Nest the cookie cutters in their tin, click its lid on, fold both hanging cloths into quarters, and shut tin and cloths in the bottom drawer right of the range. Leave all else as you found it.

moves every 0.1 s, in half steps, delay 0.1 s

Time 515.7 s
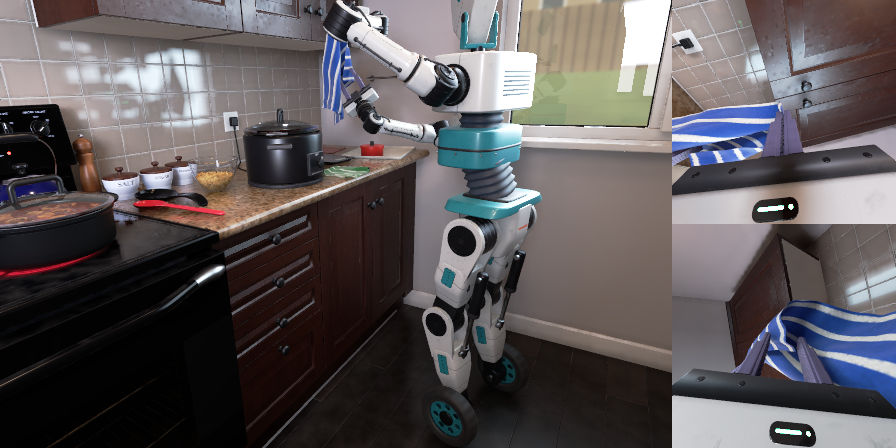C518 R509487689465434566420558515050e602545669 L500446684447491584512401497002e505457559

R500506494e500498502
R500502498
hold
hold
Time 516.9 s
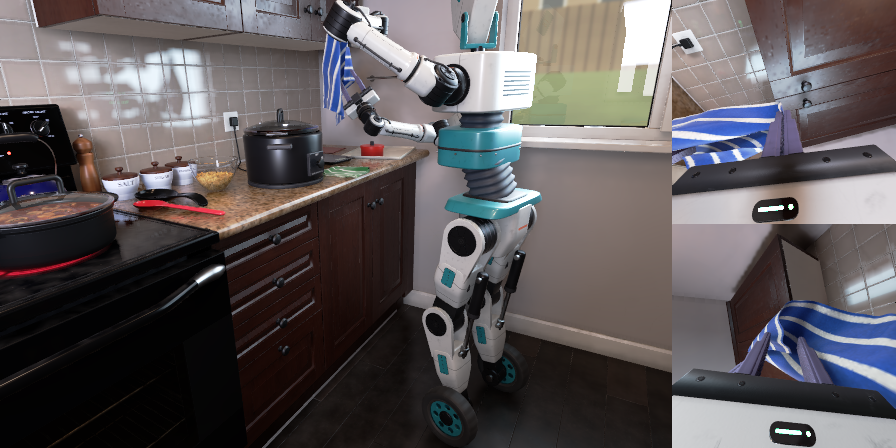C518 R509488687465434566420558515050e602544669 L500446684447491584512401497002e505457559

hold
R498496496
R494494494500500500490e492488502
R492498496e492482508
R494502500500500500490e494486508
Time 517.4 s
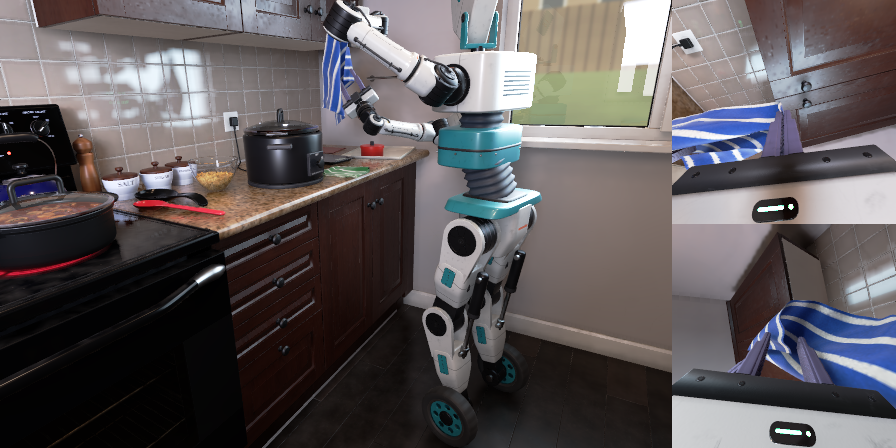C518 R508487686465434566420558515050e601543669 L500446684447491584512401497002e505457559

R494504502
R494504502
R496504500500500500490
R496504500500500500490e496492504
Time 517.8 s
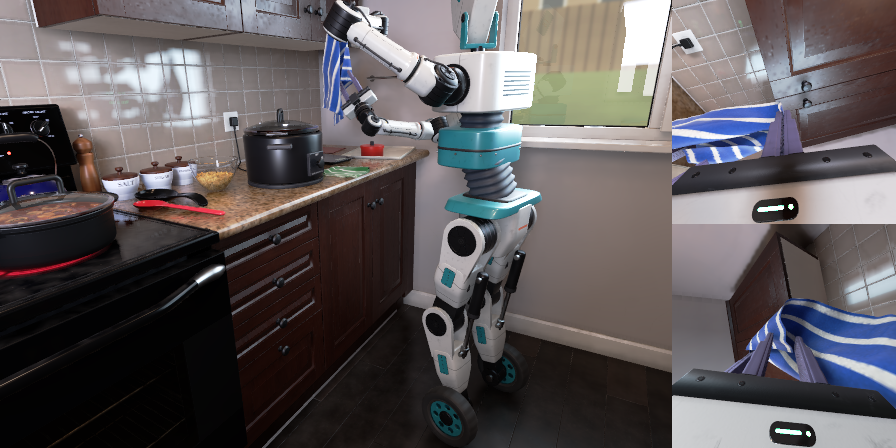C518 R507488687465434566420557515040e600541669 L500446684447491584512401497002e505457559

R496502500500500500490e498490506
hold
R500500500500500500490
R500500500500500500490
